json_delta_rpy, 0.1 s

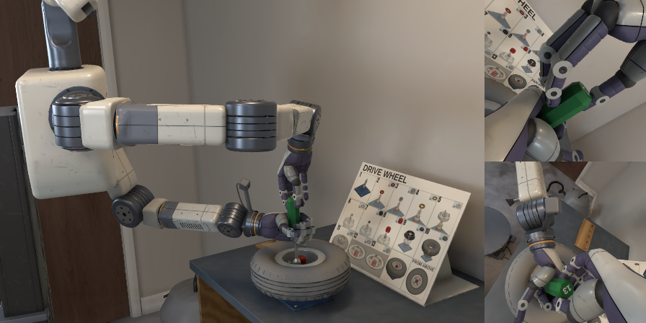R 550 -97 1107, 1 -34 -94, -7 94 -34, 24, tips 15 30 123, 22 70 125, 3 68 125, -13 64 121, -28 67 109. L 565 -156 1053, 23 -97 -3, -97 -23 6, 10, tips 15 -7 125, 19 -32 83, 6 -33 82, -9 -30 79, -18 -32 71. Base. Camera 85 -1429 1562, 24 94 -24, 96 -26 -6

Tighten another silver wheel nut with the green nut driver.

{"right": {"position": {"x": 0.2, "y": 0.1, "z": -0.4}, "rotation": {"roll": 0.0, "pitch": -0.1, "yaw": -12.2}, "grip": 0.10, "thumb": {"thumb_x": -0.6, "thumb_y": -1.7, "thumb_z": 0.6}}, "left": {"grip": 0.10}}
